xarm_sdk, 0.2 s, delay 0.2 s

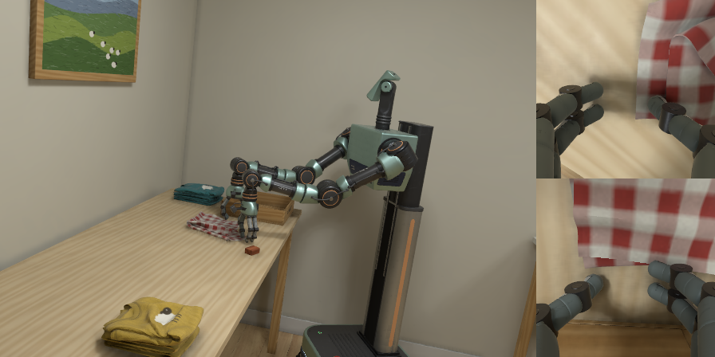R 641 -136 20, 1 0 -100, 95 -31 1, 41, tips 0 -30 145, 12 29 146, -12 28 147. L 638 139 22, -2 4 -100, 30 -95 -4, 41, tips 0 29 146, 12 -28 147, -12 -28 147. Base. Camera 1087 2003 646, -26 -95 -19, -96 24 12
right.set_servo_cartesian([641.5, -135.7, 19.7, 179.6, -0.2, 71.9])
right.set_gripper_position(277)
right.move_thumb(0.0, -29.8, 145.5)
right.move_index(11.5, 28.5, 146.5)
right.move_middle(-11.5, 28.5, 146.8)
left.set_servo_cartesian([637.8, 139.0, 22.0, -177.5, 0.4, 17.3])
left.set_gripper_position(274)
left.move_thumb(0.0, 29.5, 145.7)
left.move_index(11.5, -28.4, 146.8)
left.move_middle(-11.5, -28.3, 146.9)
base.move(0.0, 0.0, 0.0)

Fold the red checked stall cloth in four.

right.set_servo_cartesian([643.6, -128.5, 17.9, 179.6, -0.2, 71.9])
right.set_gripper_position(281)
right.move_index(11.5, 28.7, 146.5)
right.move_middle(-11.5, 28.7, 146.8)
left.set_servo_cartesian([640.4, 129.9, 19.7, -177.5, 0.4, 17.3])
left.set_gripper_position(275)
left.move_thumb(0.0, 28.9, 145.6)
left.move_index(11.5, -27.8, 146.7)
left.move_middle(-11.5, -27.8, 146.8)
base.move(0.1, 0.1, 0.0)
